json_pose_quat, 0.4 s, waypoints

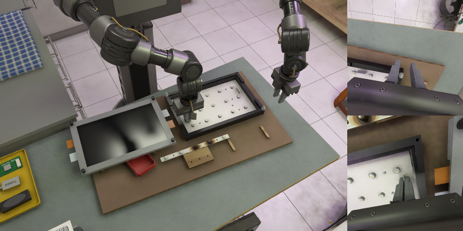R 524 30 38, 0 0 -100, -2 -100 0, 1. L 609 387 98, 0 0 -100, 100 -2 0, 25. Base. Camera 1171 -296 1053, -55 22 -81, 39 92 -1
{"right": {"position": [0.524, 0.030, 0.038], "rotation": [0.000, 1.000, -0.009, 0.001], "gripper": 0.001}, "left": {"position": [0.609, 0.387, 0.098], "rotation": [0.001, -0.714, -0.700, 0.000], "gripper": 0.025}, "base": [0.000, 0.000, 0.000]}

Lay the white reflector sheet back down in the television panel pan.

{"right": {"position": [0.524, 0.029, 0.038], "rotation": [0.000, 1.000, -0.014, 0.000], "gripper": 0.013}}
